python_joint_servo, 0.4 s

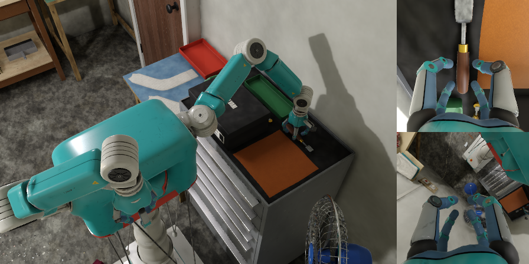R joints 144 43 -87 65 141 -116 -28, 340 -96 1502, 0 0 -100, 0 100 0, 28, tips 0 -21 123, 21 0 123, 0 21 123, -21 0 123. L joints 77 130 -128 95 -67 47 -85, 103 711 983, 0 0 -100, 65 -76 0, 51, tips 0 32 123, 32 0 123, 0 -32 123, -32 0 123. Torso joints 559. Base. Camera 769 -190 2277, -54 33 -77, 57 82 -4
right.servo_j([2.508, 0.756, -1.522, 1.139, 2.465, -2.019, -0.489])
right.gripper.move(0.028)
right.move_thumb(0.000, -0.021, 0.123)
right.move_index(0.021, 0.000, 0.123)
right.move_middle(0.000, 0.021, 0.123)
right.move_ring(-0.021, 0.000, 0.123)
left.servo_j([1.345, 2.263, -2.242, 1.666, -1.163, 0.827, -1.480])
left.gripper.move(0.051)
left.move_thumb(0.000, 0.032, 0.123)
left.move_index(0.032, 0.000, 0.123)
left.move_middle(0.000, -0.032, 0.123)
left.move_ring(-0.032, 0.000, 0.123)
torso.move(0.559)
base.move(0.000, 0.000, 0.000)

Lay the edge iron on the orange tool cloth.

right.servo_j([2.510, 0.742, -1.522, 1.123, 2.465, -2.024, -0.490])
left.servo_j([1.258, 2.180, -2.274, 1.634, -1.051, 0.715, -1.542])
left.gripper.move(0.050)
left.move_thumb(0.000, 0.030, 0.123)
left.move_index(0.030, 0.000, 0.123)
left.move_middle(0.000, -0.030, 0.123)
left.move_ring(-0.031, 0.000, 0.123)
torso.move(0.558)
